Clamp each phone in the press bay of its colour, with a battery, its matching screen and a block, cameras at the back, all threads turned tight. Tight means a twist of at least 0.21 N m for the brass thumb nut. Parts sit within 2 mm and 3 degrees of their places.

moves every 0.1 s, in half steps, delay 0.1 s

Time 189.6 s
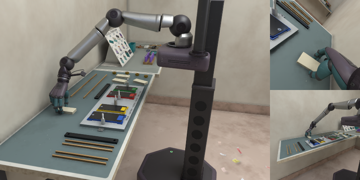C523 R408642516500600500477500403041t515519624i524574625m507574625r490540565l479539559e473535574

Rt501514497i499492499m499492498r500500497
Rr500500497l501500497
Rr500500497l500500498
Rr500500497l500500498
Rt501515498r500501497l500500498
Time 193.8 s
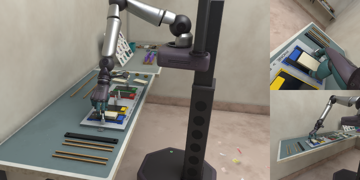C523 R463636494500600500479500402046t515516625i523577626m506577625r490543556l478541551e478515575

Rt500497500i500503500m500503500r500499504l501498505
Rr500498507l500499504
R502496500l500499503
R502480500r500501503l500500502
R502460500r500500502
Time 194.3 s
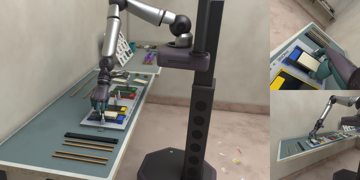C523 R463636494500600500479500402052t515513625i523580626m506580625r490541563l478539556e478514575

R502436502r500500502l501500502
R502422502
R502428502r500500501l501500502
R504446501r500500501
R504468501
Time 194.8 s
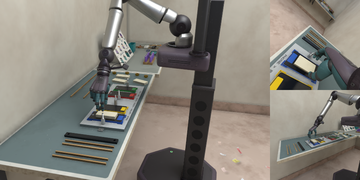C523 R463624494500600500479500402052t515513625i523580626m506580625r490540566l479539559e483503574

hold
hold
hold
hold
R503498524t500498500i500502500m500502500
R504498552
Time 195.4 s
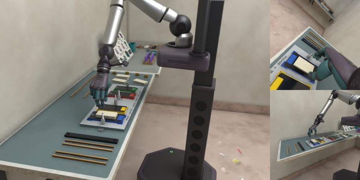C523 R463622494500600500479500402052t515513625i523580626m506580625r490541566l479539559e484501575

R507498593500502500500
R511500626498504500500
R514500650498506500500
R515500662498508500500
R516498668500510500500e570494635
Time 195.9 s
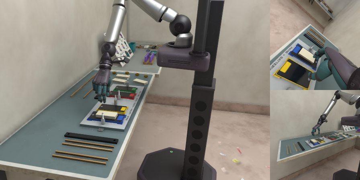C523 R464622512500600499477499403056t515511625i523582626m506582625r490541566l479539559e488502591

R516498670500510500500e581492626
R517500672500512500500
R515500673500512500500
R515500673500512498500
R515500673500510500500
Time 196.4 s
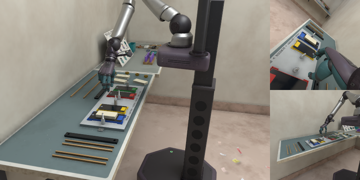C523 R466622548499600499469498405056t515511625i523582626m506582625r490541566l479539559e507501621

R515500673500510500500
R514500671500512500500
R514500671500512500500
R514500671500512500500e585504546
R514504671500510500500e575508540
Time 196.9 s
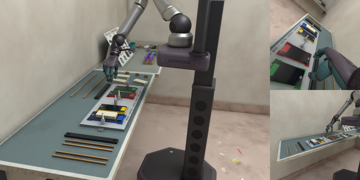C523 R468622582499600498462498407056t515511625i523582626m506582625r490541566l479539559e527502635

R514508671500510500500e562516534
R514520669500510500500
R515530662
R514550638
R511562604
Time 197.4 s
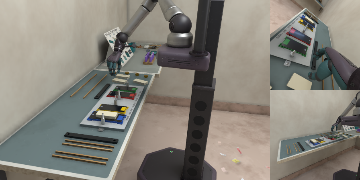C523 R470625615499600498456497410056t515511625i523582626m506582625r490541566l479539559e537508643

R506560562
R504548530502502500500
R502528510
hold
R502504500500500500500
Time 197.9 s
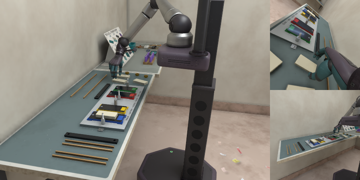C523 R471635626499600498456498410056t515511625i523582626m506582625r490541566l479539559e537516646

hold
hold
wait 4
R499498496
hold
hold
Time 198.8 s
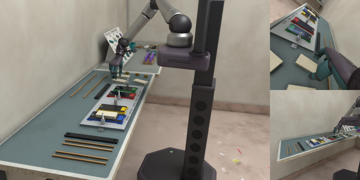C523 R471635626499600498456497410056t515511625i523582626m506582625r490541566l479539559e537517646

hold
hold
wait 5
R504516497502500500500
R504532497504500499500
R504538497
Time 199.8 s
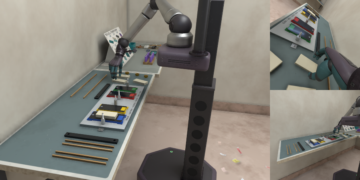C523 R471636625499600498456498410056t515511625i523582626m506582625r490541566l479539559e536517646

R504534497504500499500
R502522498
R502514498
hold
hold
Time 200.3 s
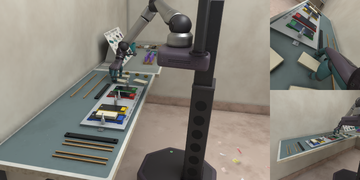C523 R472642625500600500456500410056t515511625i523582626m506582625r490541566l479539559e535521647

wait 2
Rt500505500i500495500m500495500
hold
Rt500505500i500495500m500495500
Rt500504500i500495500m500495500
Rt500504500i500495500m500495500
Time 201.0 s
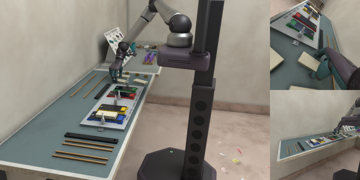C523 R471642625500600500456500410045t515516625i523577626m506577625r490541566l479539559e535521647

Rt500504500i500495500m500495500
Rt500502500i500499500m500499500
Rt501508499i500497499m500497499r500500498l500500499
Rt501514497i500495498m500495498r500500497l500500497
Rt501515497i499493499m500494498r500500497
Rt501515497i499492499m500492498r500500497l501501498
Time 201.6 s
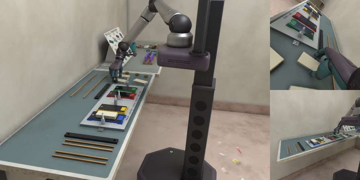C523 R471642625500600500456500410040t515519624i524574625m506573625r490540564l478540557e535521647

Ri499491499r500500497l501501498
Rl501501498
Rr500500497l500500498
hold
Rr500501497l500500498
hold
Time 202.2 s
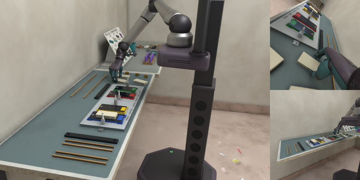C523 R471642625500600500456500410039t515519624i524573625m506573625r490540559l479540553e535521647

R502486498
R502462498r500501498l500501499
R502430489
R501400475500498500500
R499388443500496500500
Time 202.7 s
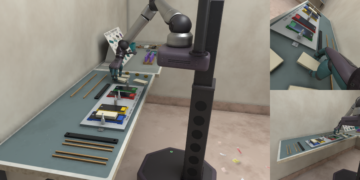C523 R471636625499600500456500410039t515519624i524573626m506573625r490542556l478542551e536514645

R499396404500494498500
R498418368500492498500
R497444344500488498500
R496464329500488500500
R497480325500488500500
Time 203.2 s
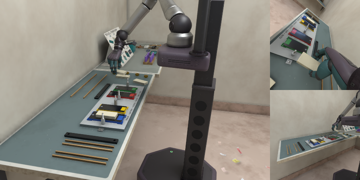C523 R471619604500600500460500408039t515519624i524573626m506573625r490542556l478542551e533499636

R497490323498488500500e427480454
R497496323498488500500
R497498323498488500500
R497498323500486500500
R499498323500486500500
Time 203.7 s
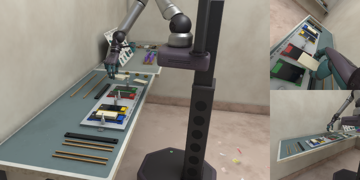C523 R469618569500600500468500405039t515519624i524573626m506573625r490542556l478542551e517496626

R499498323500488500500
R499500323498488500500
R497500325498490502500
R497510335498490502500
R499528353
